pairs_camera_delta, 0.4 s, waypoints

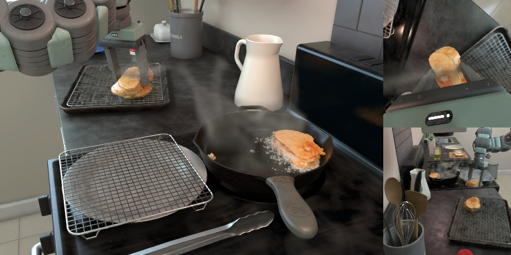R -158 -127 950, 11 82 57, -91 -15 39, 74. Base. Camera 431, -1 -89 -45

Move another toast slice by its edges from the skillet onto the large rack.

position x=-74 y=-29 z=+70 rotation rx=-0.9 ry=-13.3 rz=-6.6 grip=-1 | base forward=+0 left=+0 turn_left=+0.0
